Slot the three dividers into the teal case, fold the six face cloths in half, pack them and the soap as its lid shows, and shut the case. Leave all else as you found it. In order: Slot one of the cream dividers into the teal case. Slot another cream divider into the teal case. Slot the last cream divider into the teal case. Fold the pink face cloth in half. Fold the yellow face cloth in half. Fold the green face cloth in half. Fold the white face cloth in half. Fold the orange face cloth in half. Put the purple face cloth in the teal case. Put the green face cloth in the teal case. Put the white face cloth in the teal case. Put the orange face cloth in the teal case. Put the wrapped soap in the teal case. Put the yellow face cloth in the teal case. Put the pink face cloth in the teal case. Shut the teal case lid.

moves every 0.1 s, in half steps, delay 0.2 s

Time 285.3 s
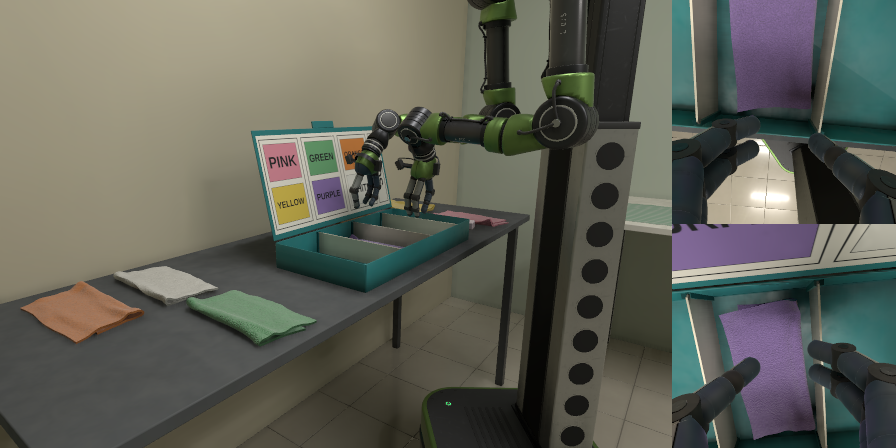C513 R520563585490599511563498578040t500471645i512528646m488528647e622504601 L557563556492600504562501578041t500530646i512472647m488472646e614504481

R456544478513500515500 L524498482
R453556476513500517500 L524498482
R456560480511500517500 L522500483
R469560486508500514500 L515500487
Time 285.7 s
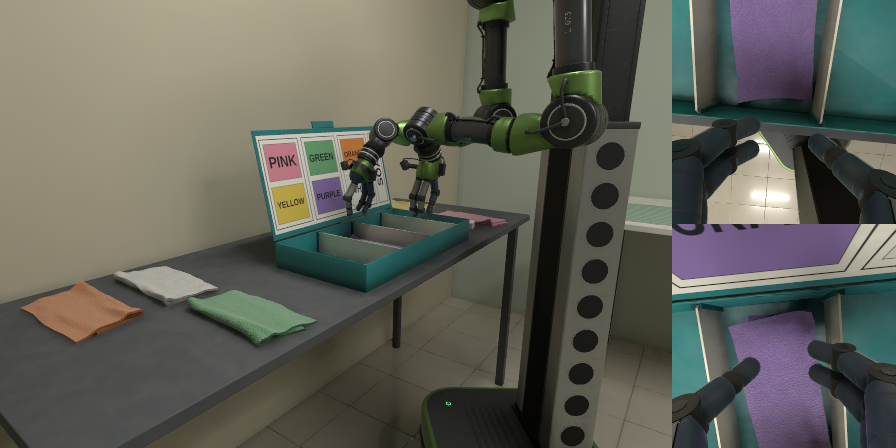C513 R512570582482597517563498578040t500471645i512528646m488528647e617504601 L561563553492600504562501578041t500530646i512472647m488472646e618503478

R481554493507500510500
R491550497504498507500 L504498499
R494548500504498505500
R496546501
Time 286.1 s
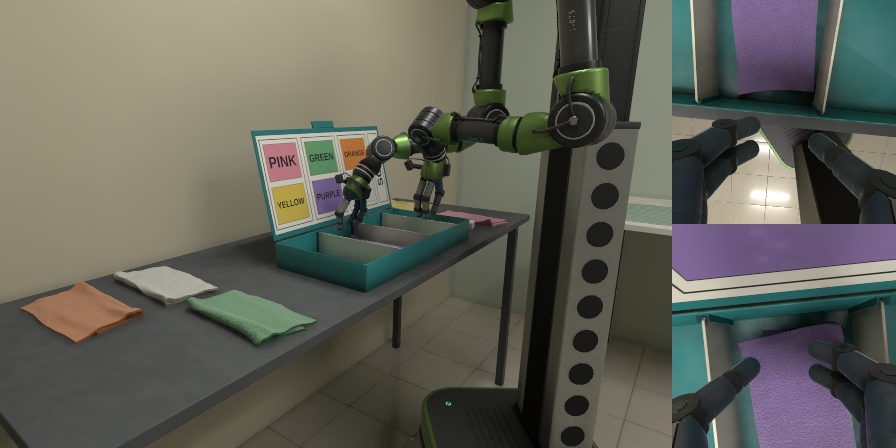C513 R508579580477595521563498578040t500471645i512528646m488528647e614505600 L562563551492600505562501578041t500530646i512472647m488472646e619503477

R498546501501500504500
R500542500
R502536499
R502526499
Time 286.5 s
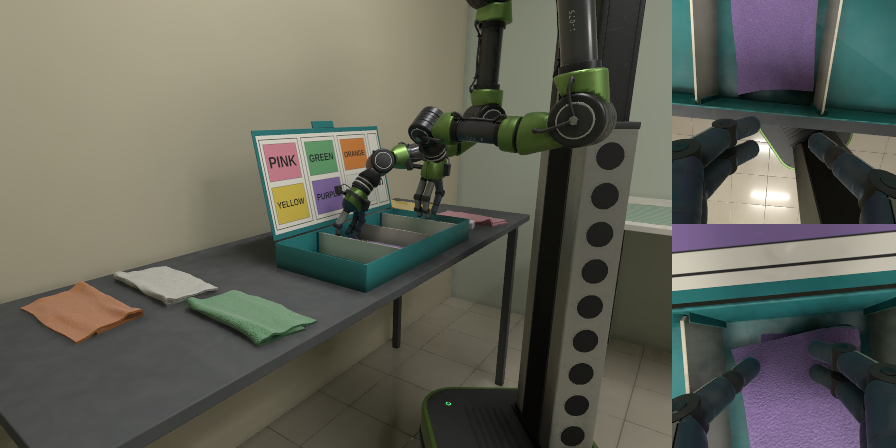C513 R507589580474594522563499578040t500471645i512528646m488528647e611505600 L563563551492600504562501578041t500530646i512472647m488472646e620503476

R502520501
hold
R504506505
R507502508
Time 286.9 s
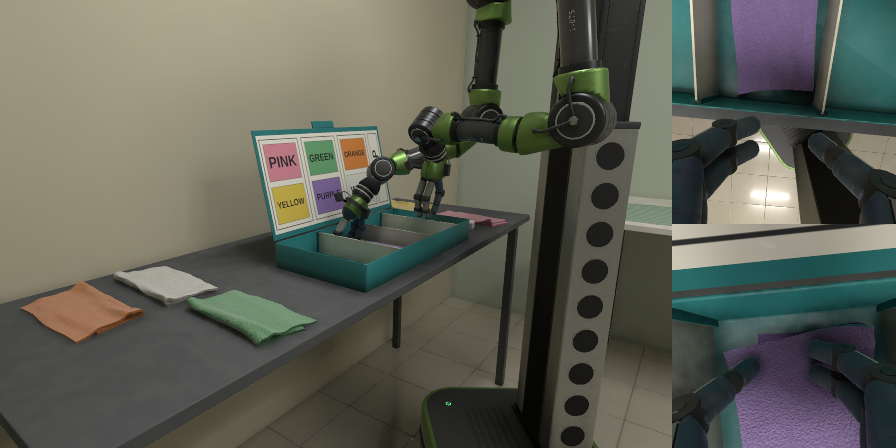C513 R507592580474594522563499578040t500471645i512528646m488528647e609505599 L563563551492600504562501578041t500530646i512472647m488472646e620503477

R508502512
R508502514m500501500
R508502514
R510500514
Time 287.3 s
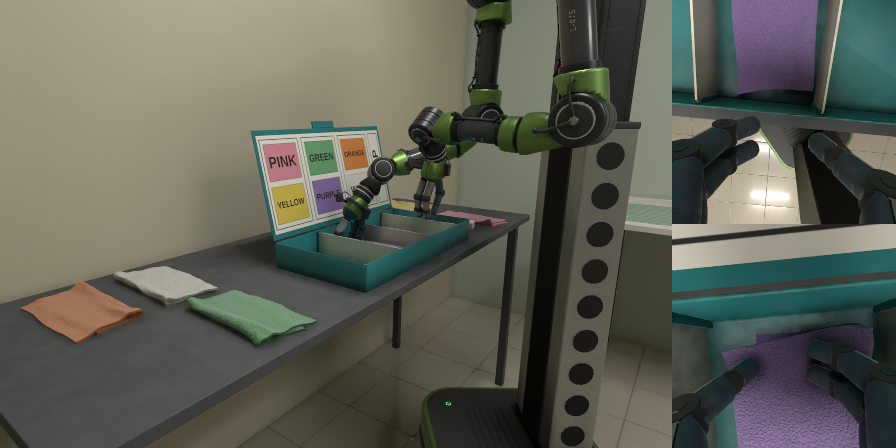C513 R507593582474594522563499578039t500471645i512528646m488526646e610505599 L563563551492600504562501578041t500530646i512472647m488472646e620503477

R510500514m500503501
R508500514m500504501
R508500512m500504501
R507500510m500504501
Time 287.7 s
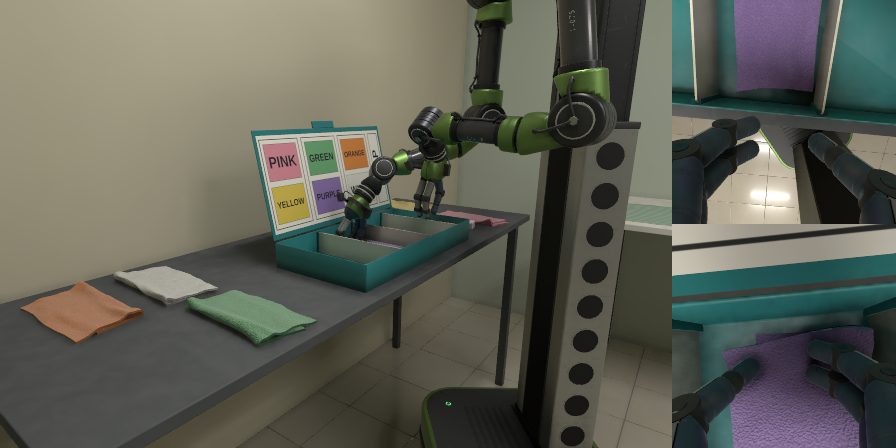C513 R508593584474594522563499578039t500471645i512528646m488526646e611505600 L563563551492600504562501578041t500530646i512472647m488472646e619503477

R507500508m500504501
R504496507m500504501
R503490503m500504501
R504478501
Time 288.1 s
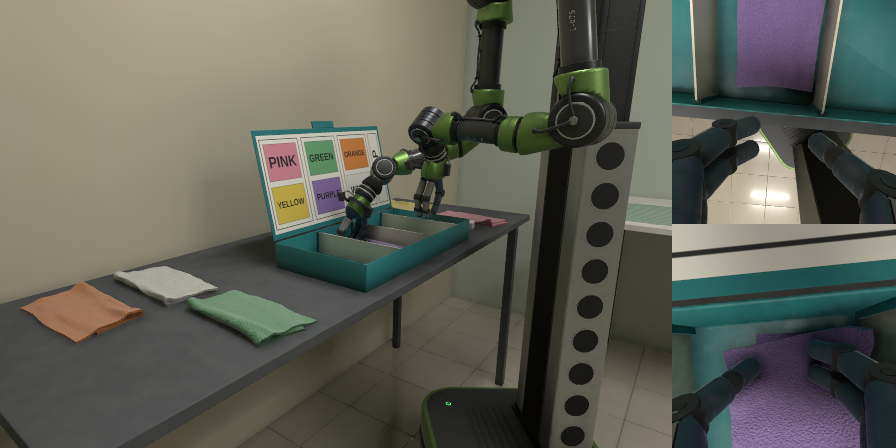C513 R509592585474594522563499578040t500471645i512528646m488528646e612505600 L563563551492600504562501578041t500530646i512472647m488472646e619503477

R506464500
R508448500499500498500m500499500
R513438500497500497500
R517434501496500493500m500498499
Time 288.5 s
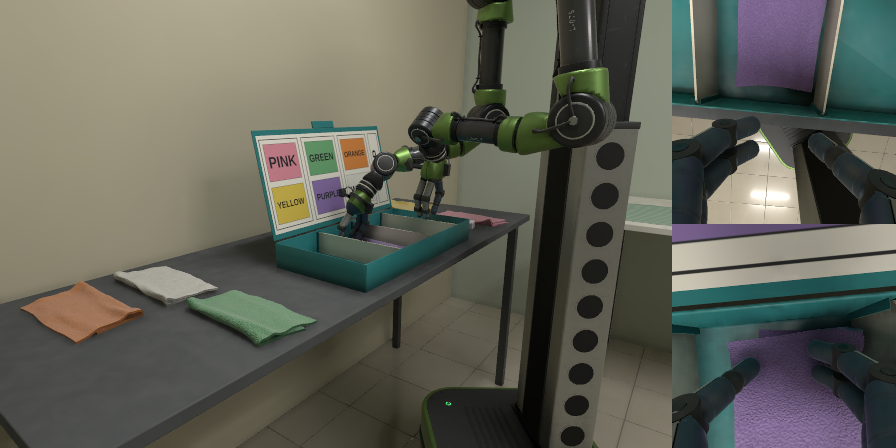C513 R510587586474594522563499578041t500471645i512528646m488530647e615504600 L563563551492600504562501578041t500530646i512472647m488472646e619503477

R521432500493500492500
R525432499493500490500m500499500
R529434498490500488500
R530436497489500484500
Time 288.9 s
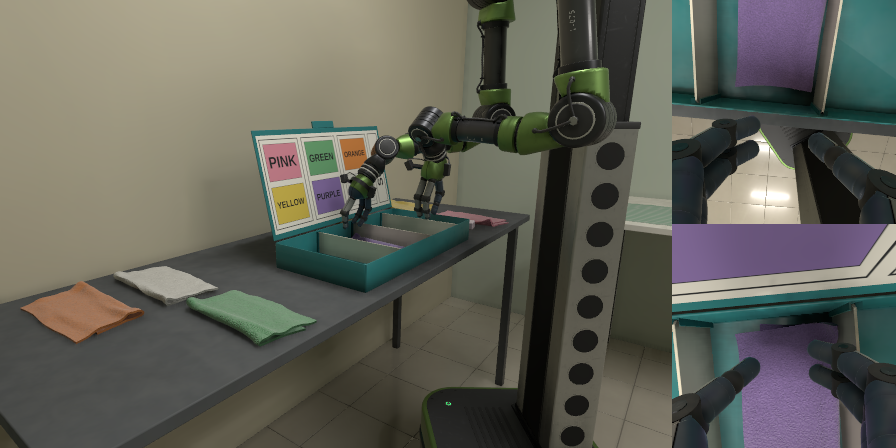C513 R513576586478596519563499578040t500471645i512528646m488528646e620504601 L563563551492600504562501578041t500530646i512472647m488472646e619503477

R533440499487500483500
R529450498489500484500
R523462500492500488500
R515478500
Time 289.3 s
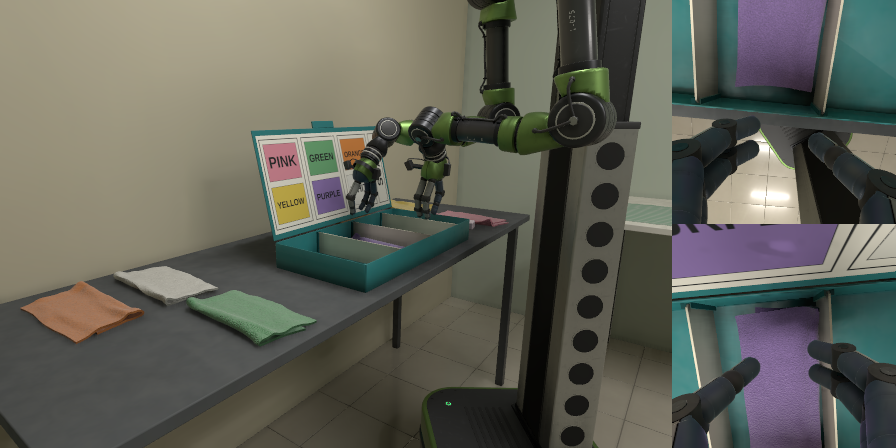C513 R518565585487598512562499578040t500471645i512528646m488528647e622504601 L563563551492600504562501578041t500530646i512472647m488472646e619503477

hold
R504496499
hold
hold
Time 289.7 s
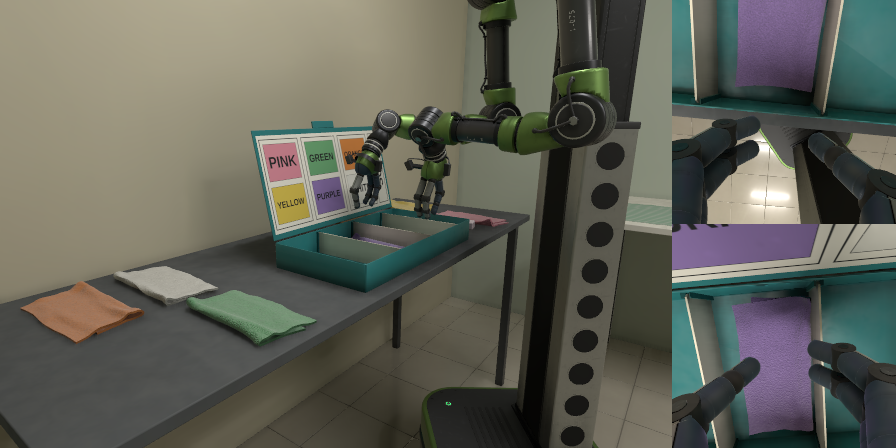C513 R520563585490599510562498578040t500471645i512528646m488528647e623504601 L563563551492600504562501578041t500530646i512472647m488472646e619503477

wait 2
B502503500
B506509500
B511515500
R498500494500500500500 L498500494500500500500 B516521500
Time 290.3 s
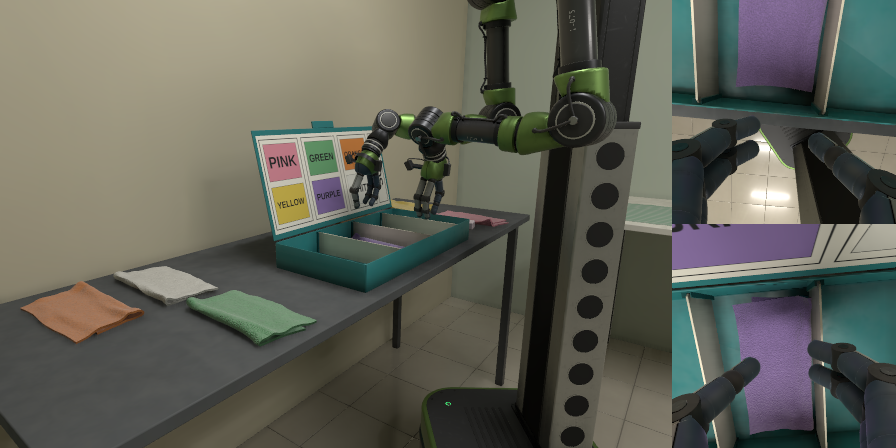C513 R520563584490599510562498578040t500471645i512528646m488528647e621504599 L562563550492600504562502578041t500530646i512472647m488472646e618503475

B520527501
B524533501
B527538500
R499500498 B530543500
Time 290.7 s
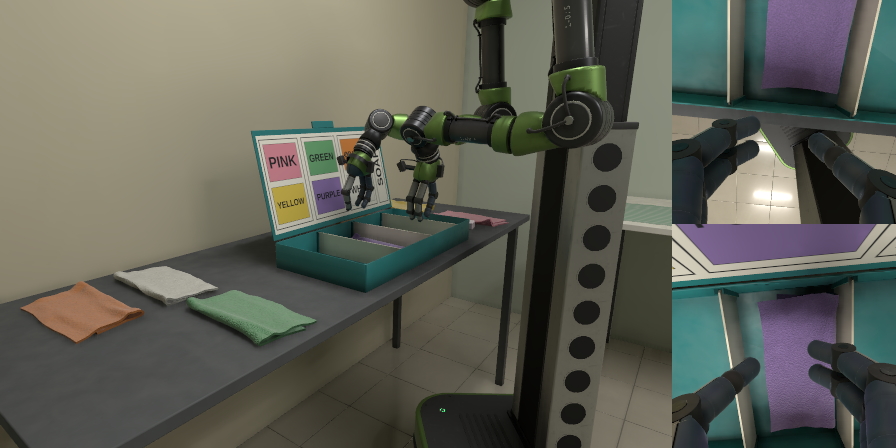C513 R511563573490599510562499578040t500471645i512528646m488528647e613504588 L553563539492600504562502578041t500530646i512472647m488472646e610503464

B533547501
B536550501
B539553500
B541556500
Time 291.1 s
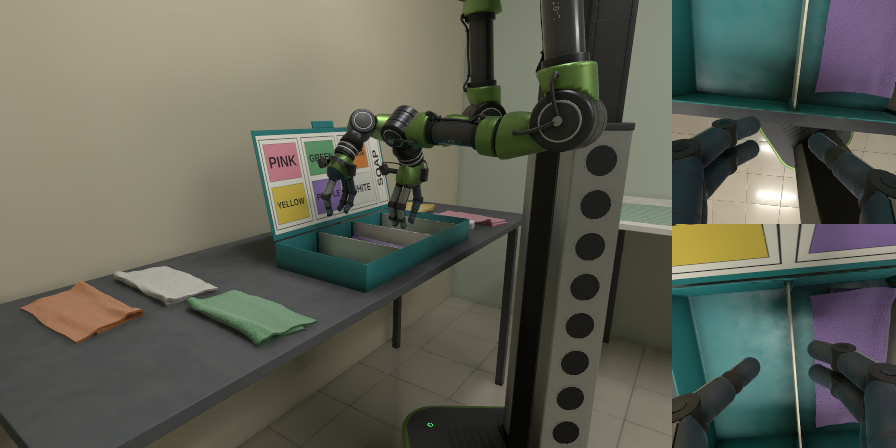C513 R496563554490599510562499578040t500471645i512528646m488528647e598504569 L539563520492600504562502579041t500530646i512472647m488472646e596503445

B542558501
B542559501
B542560501
B543559501
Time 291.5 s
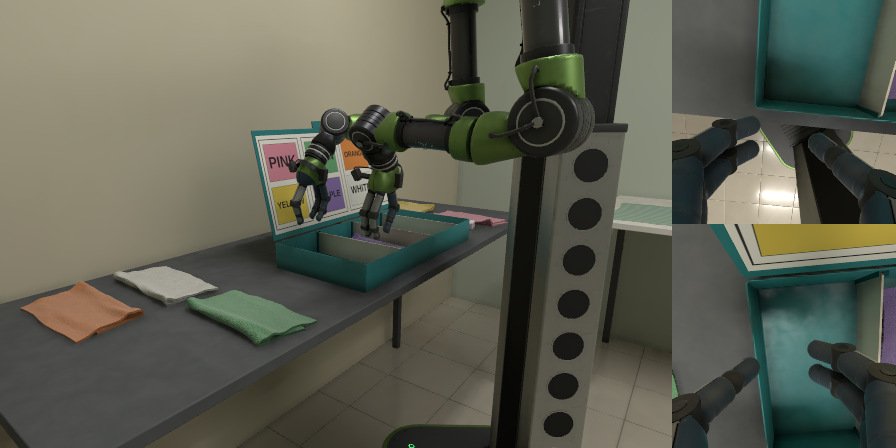C513 R477563529490599510562498579040t500471645i512528646m488528647e580504545 L520563496492600504562502579041t500530646i512472647m488472646e577503421

B542558501
B541557500
B539555500
B537551501
